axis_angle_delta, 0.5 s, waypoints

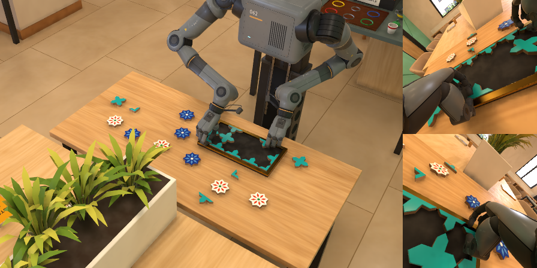R 424 -56 17, 0 -1 -100, 99 -12 0, 6, tips 17 30 108, 25 62 109, 6 44 75, -13 40 67. L 279 167 18, -1 -5 -100, -97 -25 2, 0, tips 17 -35 107, 25 -55 109, 6 -45 64, -14 -42 57. Base. Camera 1612 747 1364, -60 -43 -67, -60 80 3

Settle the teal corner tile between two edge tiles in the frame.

right position: 0.0 0.0 0.1; rotation: -0.49 0.87 -0.03 0.1; gripper: 0.0; thumb: 0.0 0.5 0.0; index: -0.1 -0.8 0.0; middle: 0.0 0.0 0.0; ring: 0.0 0.0 0.0
left position: 0.0 0.1 0.6; rotation: 0.11 0.48 0.87 0.3; gripper: 0.3; thumb: 0.0 0.3 0.0; index: 0.0 -0.4 0.0; middle: 0.0 0.0 0.1; ring: 0.0 0.0 0.1
base: 0.0 0.0 0.0
